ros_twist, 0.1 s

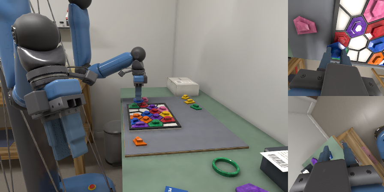R 358 -449 177, 34 -28 -90, -88 26 -41, 39. L 370 197 69, 0 1 -100, 24 -97 -1, 28. Base. Camera 532 -714 377, -14 94 -31, 99 14 1

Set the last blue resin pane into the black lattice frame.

right_twist: {linear: {x: 0.000, y: 0.000, z: 0.000}, angular: {x: 0.00, y: 0.00, z: 0.00}}
right_gripper: {position: 0.039}
left_twist: {linear: {x: 0.086, y: -0.142, z: -0.004}, angular: {x: 0.00, y: 0.01, z: -0.07}}
left_gripper: {position: 0.000}
cmd_vel: {linear: {x: 0.000, y: 0.000}, angular: {z: 0.00}}
